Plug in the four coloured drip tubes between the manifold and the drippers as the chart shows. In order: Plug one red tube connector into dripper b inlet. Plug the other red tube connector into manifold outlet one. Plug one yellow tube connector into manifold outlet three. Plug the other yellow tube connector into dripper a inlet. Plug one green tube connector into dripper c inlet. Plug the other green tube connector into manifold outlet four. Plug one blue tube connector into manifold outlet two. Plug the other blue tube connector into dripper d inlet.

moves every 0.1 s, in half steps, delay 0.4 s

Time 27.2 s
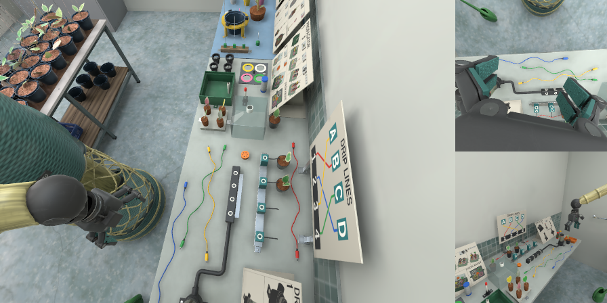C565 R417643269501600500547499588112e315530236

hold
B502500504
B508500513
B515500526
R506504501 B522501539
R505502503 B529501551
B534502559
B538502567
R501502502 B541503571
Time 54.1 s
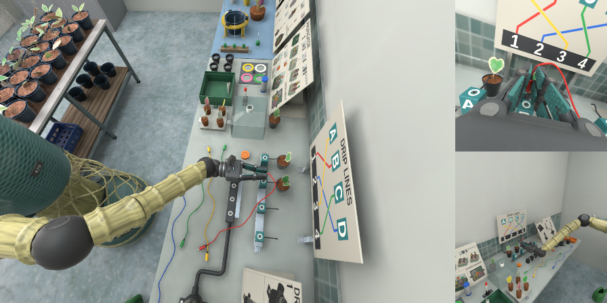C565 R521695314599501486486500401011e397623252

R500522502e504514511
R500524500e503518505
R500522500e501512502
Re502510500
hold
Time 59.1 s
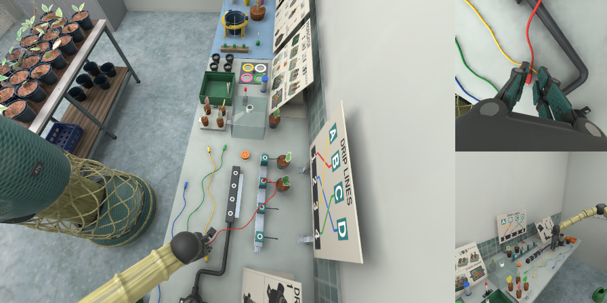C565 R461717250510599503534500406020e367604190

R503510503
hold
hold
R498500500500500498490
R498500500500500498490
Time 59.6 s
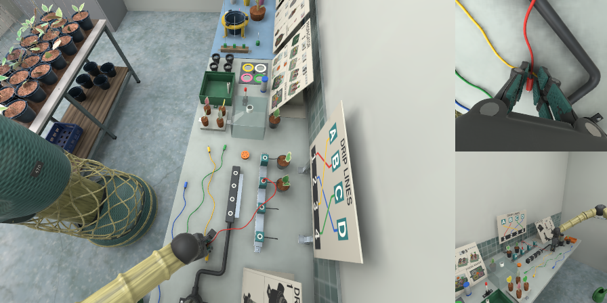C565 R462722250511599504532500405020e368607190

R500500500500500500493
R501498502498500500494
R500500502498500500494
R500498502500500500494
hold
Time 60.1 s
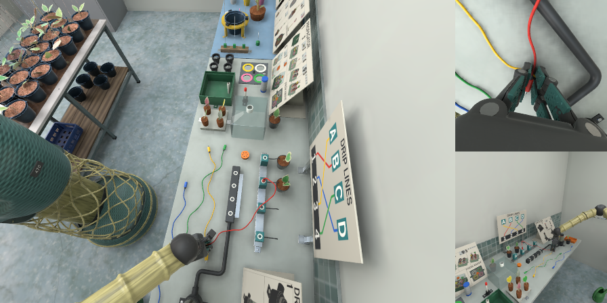C565 R462722250511599504533500405011e368607190

R500500500
hold
hold
hold
R506472508
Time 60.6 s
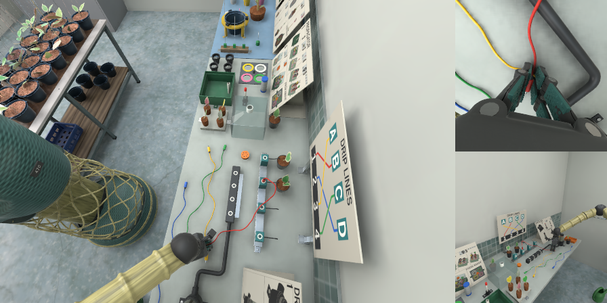C565 R462722250511599504532500405011e368606190

R514444520500502498500
R521428548503508486500
R525428574507514473500
R527438587509518463500
R527450593510520457500
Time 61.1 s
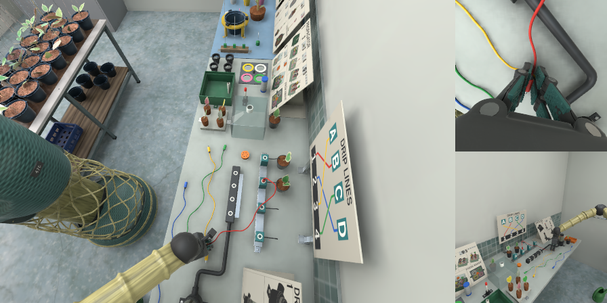C565 R464717252512599504532500405011e368604191

R526458589508520457500
R524464582506518458500e512450561
R521470577505516460500e517476549
R521476577504514458500e526506539
R523480577502514455500
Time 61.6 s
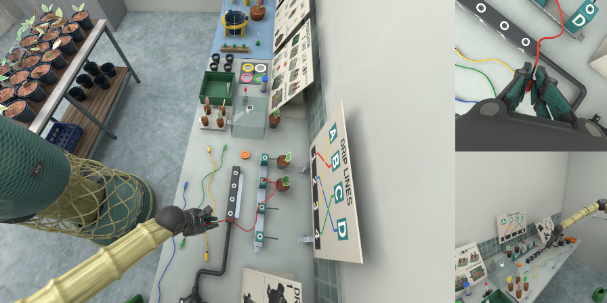C565 R471701275545589506516499401011e369588202

R526480580503514453500
R530480591500514447500
R533484603498514438500
R536486609496514431500
R536490605495514433500
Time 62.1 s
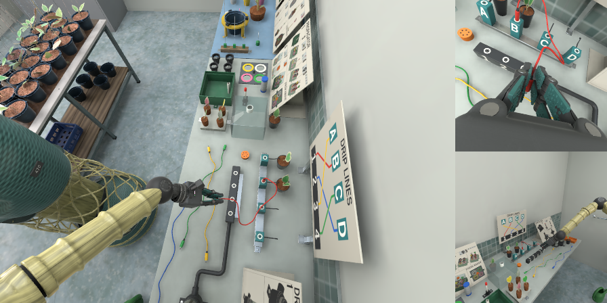C565 R477694296576565501501499400011e376590214

R538510589496512441500
R543534568495510452500e544588615
R537548536497504470500
R526548512
R513530497499500498500
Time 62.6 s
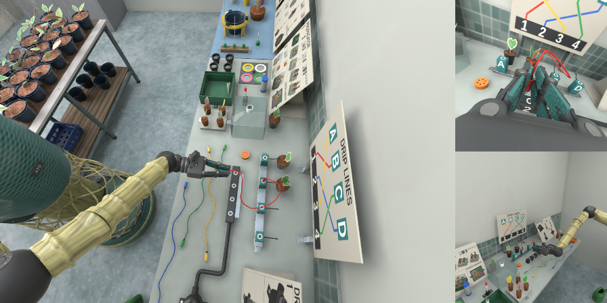C565 R487691323598515488488500401011e393611241

hold
R500504500
hold
hold
hold
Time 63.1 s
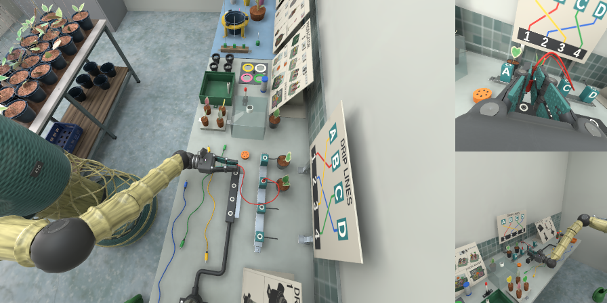C565 R493700327599502486486500401011e396623252

hold
hold
hold
hold
R499498498
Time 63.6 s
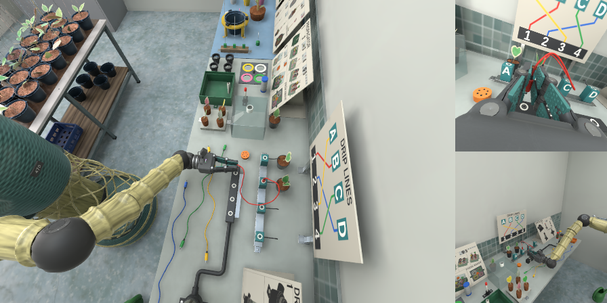C565 R493701327599502486486500401011e397623252

hold
R500500500
hold
hold
hold
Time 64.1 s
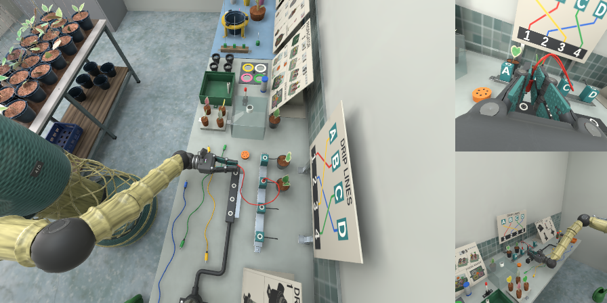C565 R493701327599502486486500401011e396623252

hold
hold
R495516497
R491532494
R493534496
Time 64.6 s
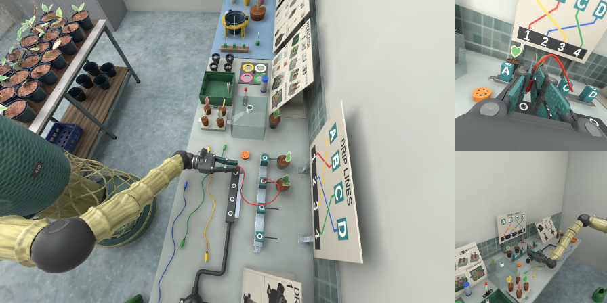C565 R493701327599502486486500401011e397623252

R498526500
R498524500
R498522500
R500522500
R500524502
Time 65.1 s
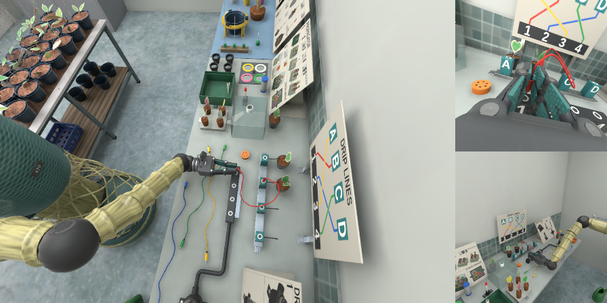C565 R492707326599502486486500401011e397627252

R500522502501500502500
hold
R500512500
hold
hold
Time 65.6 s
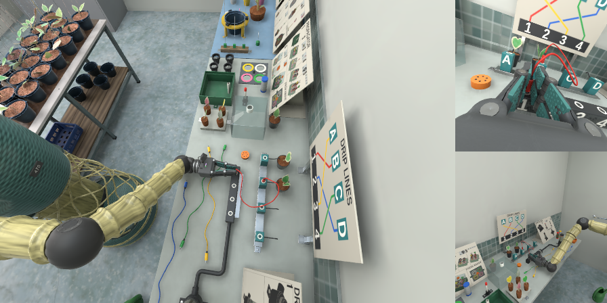C565 R492711326599501486486500401011e398631253

R500504500
R500496500
hold
R500496502
hold
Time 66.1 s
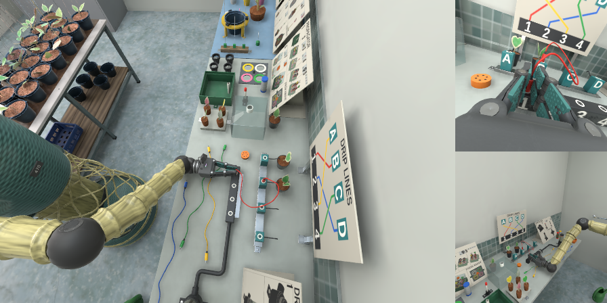C565 R492711326599501486486501401011e398631253

hold
R498496501500500500514
hold
hold
hold
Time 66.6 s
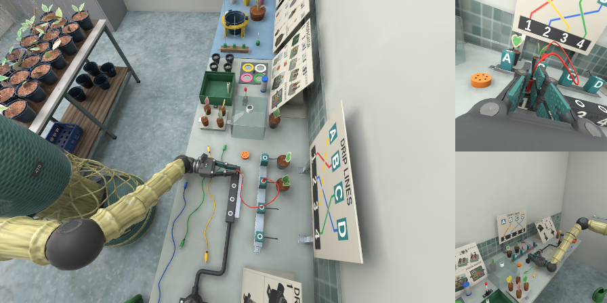C565 R492711326599503486486500401011e397630252

R487496501
R462484505500500502500e497476495
R445458507503500515503e491444479
R440426508506502534500e480408456
R448418512508508551503e476416445
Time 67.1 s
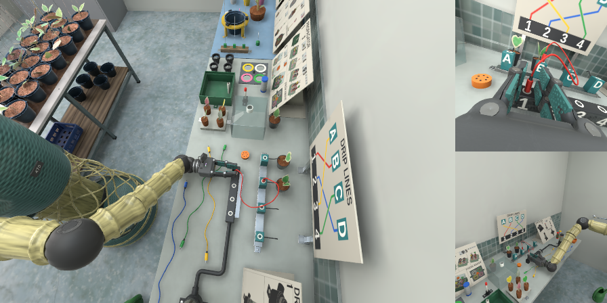C565 R491710326599503486486500401025e397630252

R456436522511518558500e483446467
R464462530514528563500
R470480540520536564500
R473492545524542563503
R472504547529548560500
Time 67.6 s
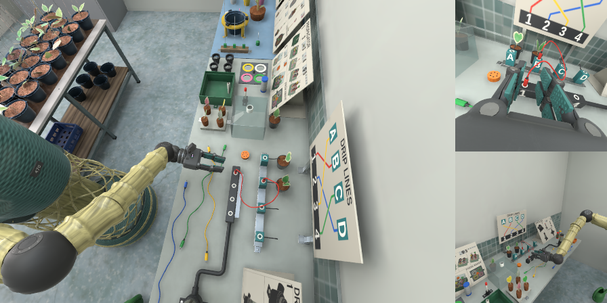C565 R476695329591536481479501402030e393612243

R474514549534554557506
R476520550537560550500
R476524548539562542508
R477528546542566533500
R477532546541568526506
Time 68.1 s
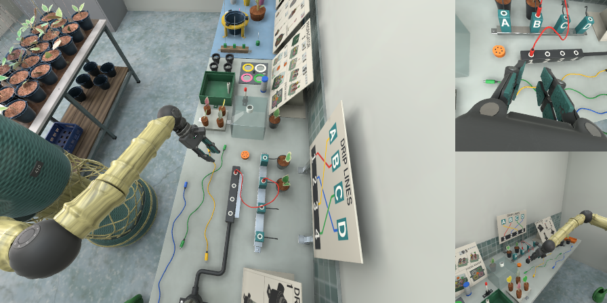C565 R469694341545583468441501419039e396617253

R480538540539562520500
R486542534534552512500
R491544520521534505500
R496544509510514502500
R497528503504504501500
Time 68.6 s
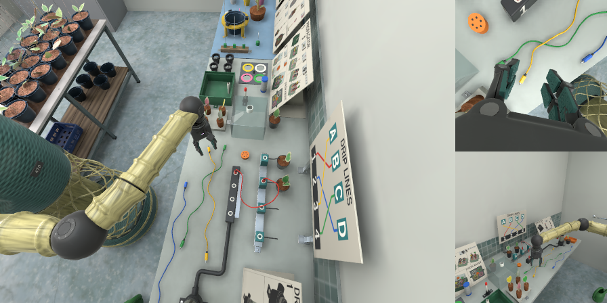C565 R462702353503599490405500467054e398634257

R500508502
R500500500
hold
hold
R507530498500500500472e500522502
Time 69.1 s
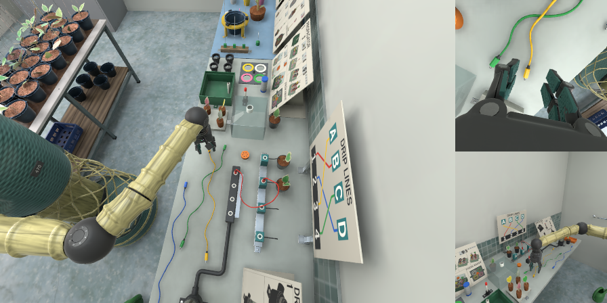C565 R461710356500600500401500483054e398641255

R511556496500498500468e500538508
R509562498
R504546501
R500524502
hold
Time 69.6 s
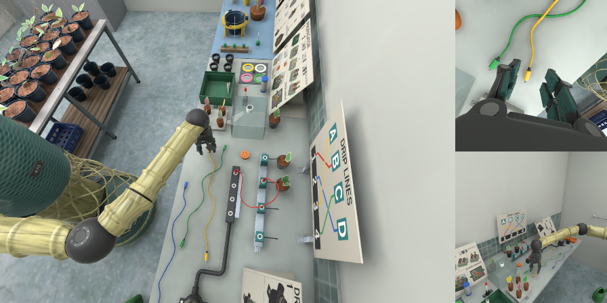C565 R463717355499600500402499482028e398646255

hold
R500498500500500498478
hold
hold
hold
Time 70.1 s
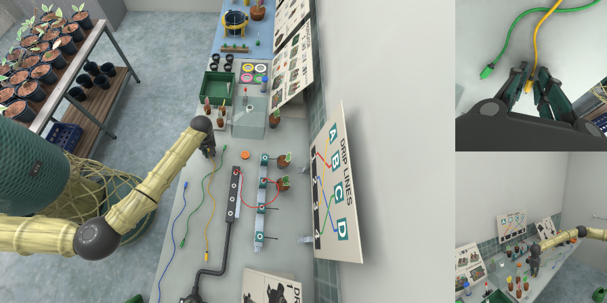C565 R463723355500600500402500482022e398649256

hold
hold
R502474492
R504444482498498500500
R507418473494494501500
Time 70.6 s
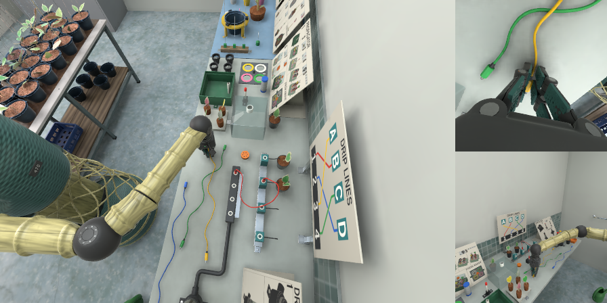C565 R463723355500600500402500482011e398649256

R508402467488488499500
R514398458479476495500
R517398453469464491500
R518400451462456487500
R518402451459452482500e489416502
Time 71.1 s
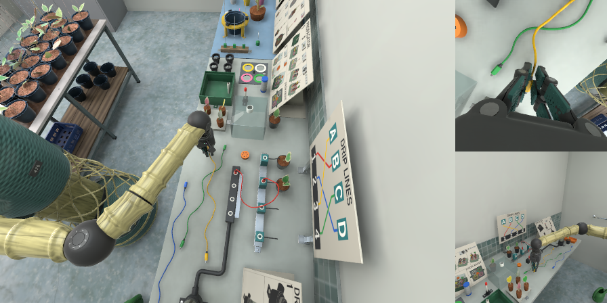C565 R465707350501600496403500477011e398639253

R518404451462452477500
R518408449465452475500
R518414449466454471500
R518428449469456468500
R521450447472456464500
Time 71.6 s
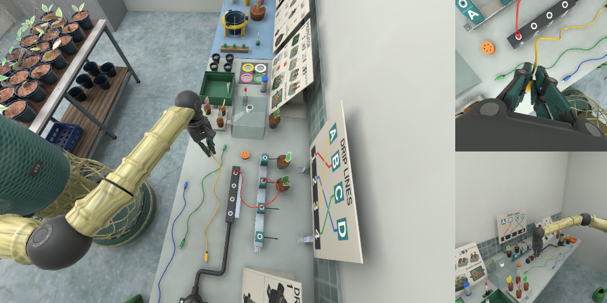C565 R469680337523592470420501441011e395616252

R522470442473458459500
R523498440476462455500
R521526439477466451500
R521558437479470450500
R521582437483472449500
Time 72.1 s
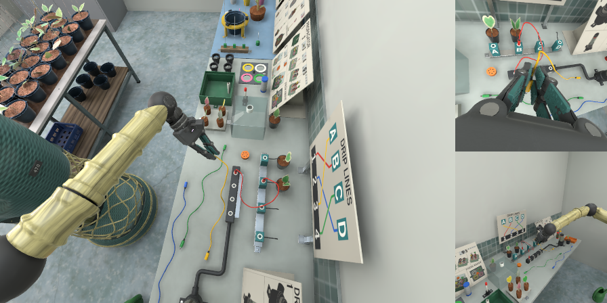C565 R475663322564567464451500413011e388597238

R521592439488476448500
R520596443489478450500
R527594455493482461500
R532588469496488474500
R531570483
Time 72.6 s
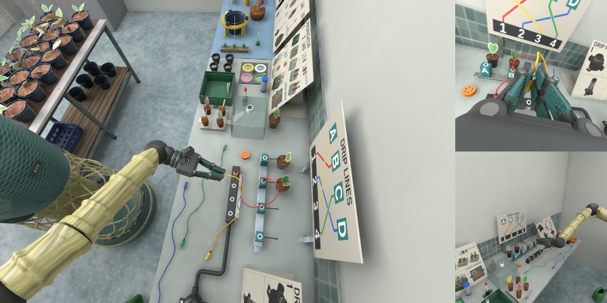C565 R481679306595523477477500403011e386605223

R524554493
R513530499
hold
hold
hold
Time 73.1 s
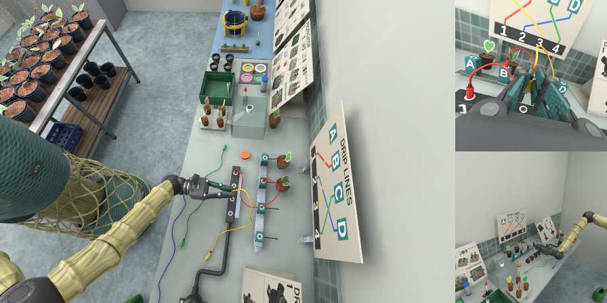C565 R489699298599503486486499401011e390623222

hold
hold
R500498500500500498500
hold
R500500500
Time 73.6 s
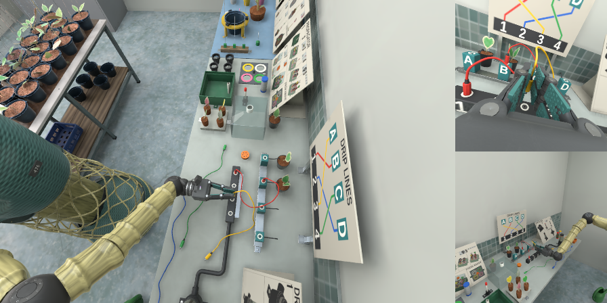C565 R489701298599503486486499401011e390624222

hold
hold
hold
R493516496
R488532491
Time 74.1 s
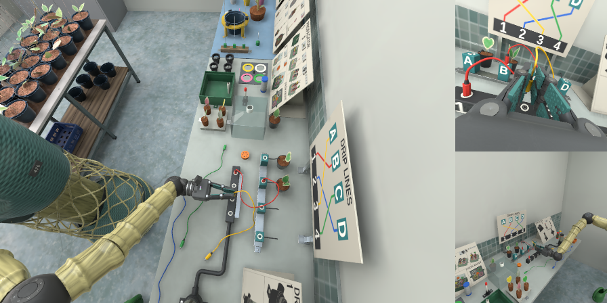C565 R489701298599502486486500401011e390624222

R490534491
R495528497
R498522501
R500520502
R500522500
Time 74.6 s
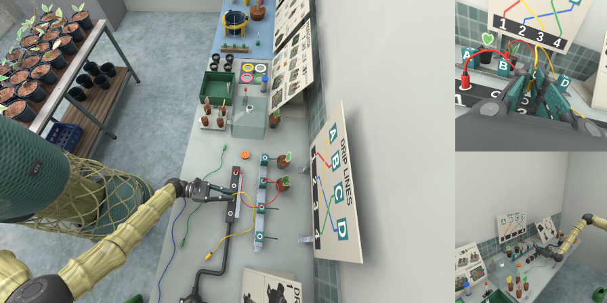C565 R487706296599502486486500401011e390627222

R500526500
R500524500501500502500
hold
hold
hold
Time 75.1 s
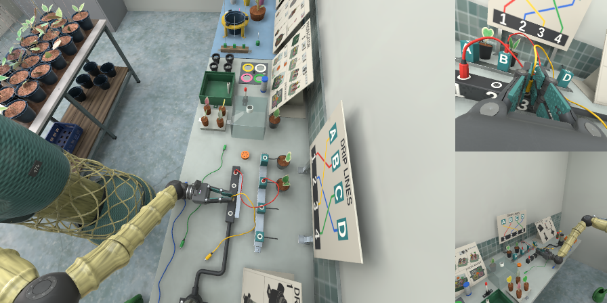C565 R487710296599501486486500401011e391631223

R502504500
R502496500
R500494500
hold
hold
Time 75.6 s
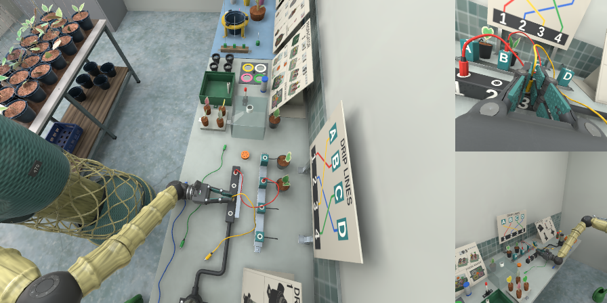C565 R487711296599501486486500401011e391632223

R500496502500500500514
hold
hold
hold
R485494501
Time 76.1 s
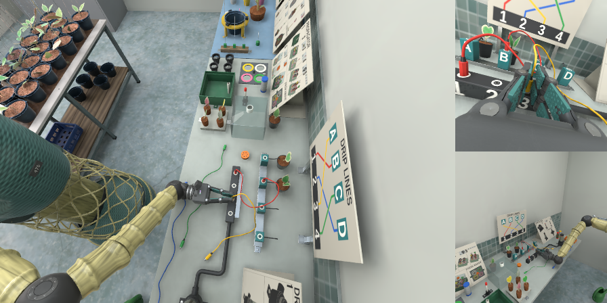C565 R487710296599503486486500401014e391631222

R460482505500500502500
R443458507502500517504e484444473
R439426504505500538500e466398453
R450418486505494555503
R464442463505486563500
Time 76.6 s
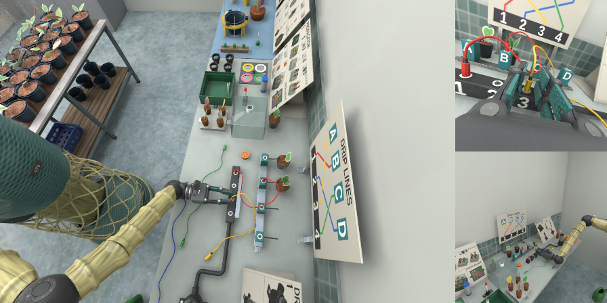C565 R483709297599504486486500401025e390629221

R478464445505480565500
R488482446505480557500
R493494451501480548500
R498500450498480543500
R500500449498482541504
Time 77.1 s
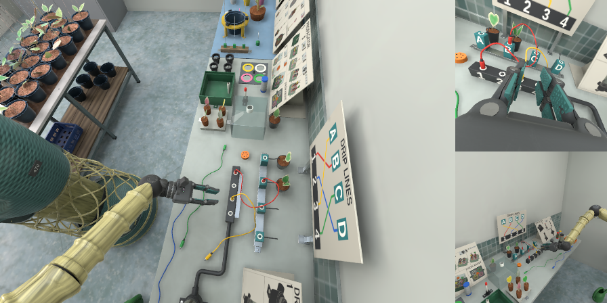C565 R471693290587549495495499400030e375601203

R500502449497482536500
R500506451496480534500
R501508451494480532500
R501508453494480532500
R500510449492476533506e499560452
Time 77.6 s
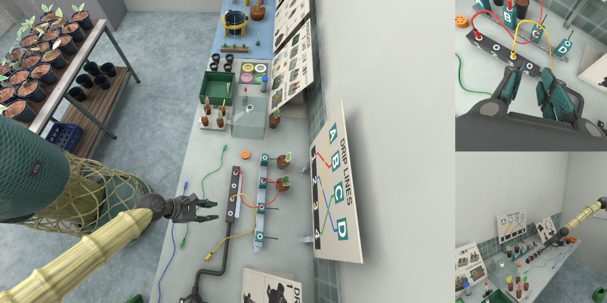C565 R470693277562578508514499401034e365584199

R500518440487468536500e504598439
R501528428485462538500e511596455
R500532424482460539505e520570486
R498538421479456538500
R499544434478462530500
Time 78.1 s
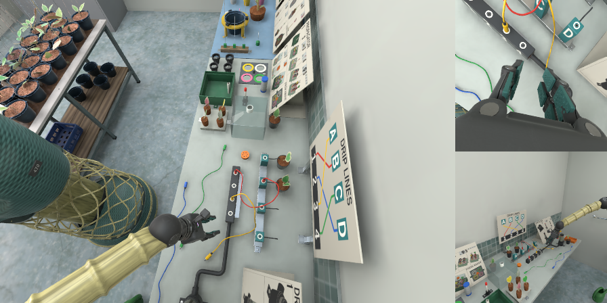C565 R470696262532594511536499407040e364593191

R501550461486478517500
R499542485492492506500
R499524496
R500504500
R500498500498500500500
